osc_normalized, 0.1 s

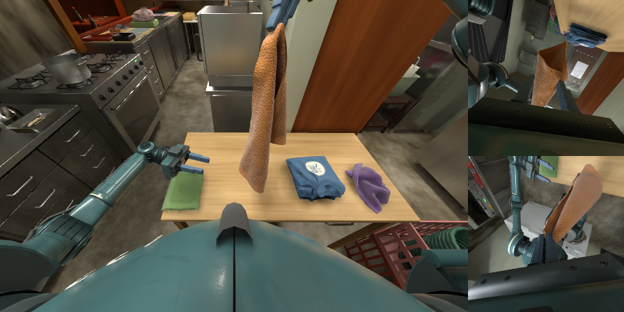R 446 -71 1377, -44 42 -79, 21 -81 -55, 2. L 433 106 1009, -26 -97 -3, 96 -25 -13, 45. Base. Head 0 49. Camera 108 0 1429, 66 0 -75, 0 -100 0

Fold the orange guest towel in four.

[0.000, 0.000, 0.000, 0.000, 0.000, 0.000, 1.00, 0.007, -0.012, -0.002, -0.010, 0.078, -0.028, 0.18, 0.000, 0.000, 0.000, 0.000, 0.000]
